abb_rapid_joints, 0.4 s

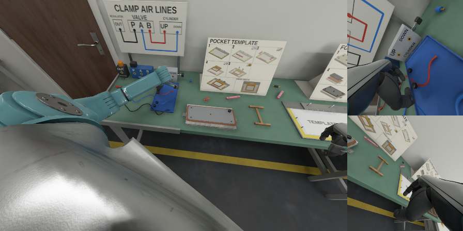R joints 80 55 -80 110 42 -69 47, 556 -269 154, 12 -19 -97, 98 18 9, 29, tips 15 16 125, 16 77 126, 6 44 74. L joints 31 44 -25 92 5 -92 53, 496 483 30, -18 27 -95, -73 -69 -5, 13, tips 18 -27 107, 17 -67 108, 6 -44 74. Torso joints 340. Base. Head 38 54. Camera 114 45 536, 46 36 -81, 62 -78 0
T_ROB_R: MoveAbsJ [79.9,55.4,-79.8,110.0,41.8,-68.6,47.5], vmax, fine, tool0;
T_ROB_R: g_MoveTo 29.1;
T_ROB_R: Set_thumb [15.2,16.3,124.5];
T_ROB_R: Set_index [15.6,76.8,125.9];
T_ROB_R: Set_middle [6.4,44.0,74.0];
T_ROB_L: MoveAbsJ [30.8,43.7,-25.0,91.5,5.4,-91.6,53.0], vmax, fine, tool0;
T_ROB_L: g_MoveTo 12.8;
T_ROB_L: Set_thumb [17.5,-27.3,106.7];
T_ROB_L: Set_index [17.4,-66.5,107.8];
T_ROB_L: Set_middle [6.4,-43.8,74.2];
Set_torso [339.7];
Set_base [0.0,0.0,0.0];
Set_head [38.3,54.1];

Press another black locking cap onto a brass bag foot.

T_ROB_R: g_MoveTo 29.3;
T_ROB_R: Set_thumb [15.4,16.1,124.7];
T_ROB_R: Set_index [15.6,77.0,125.9];
T_ROB_R: Set_middle [6.4,44.0,74.1];
T_ROB_L: MoveAbsJ [30.4,42.9,-25.5,89.5,4.6,-89.6,53.5], vmax, fine, tool0;
T_ROB_L: Set_thumb [17.5,-27.3,106.8];
T_ROB_L: Set_index [17.2,-65.8,107.7];
T_ROB_L: Set_middle [6.3,-43.8,74.4];
Set_head [38.2,54.0];
